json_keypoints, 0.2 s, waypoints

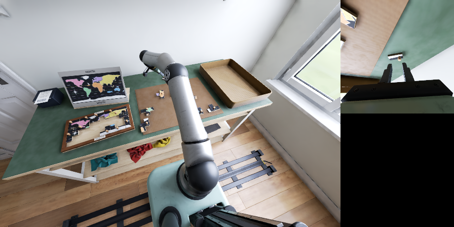R 797 -40 82, 31 -47 -83, 83 56 -1, 28. Base. Camera 3 128 631, 57 -18 -80, -30 -95 0
{"arm": {"points": [760.0, 16.3, 181.9, 776.7, -52.9, 82.4, 816.4, -26.3, 82.1]}, "base": [0.0, 0.0, 0.000]}

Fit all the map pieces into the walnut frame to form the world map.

{"arm": {"points": [763.8, 4.3, 177.9, 788.9, -64.6, 80.0, 826.1, -34.7, 80.1]}, "base": [0.0, 0.5, 0.000]}
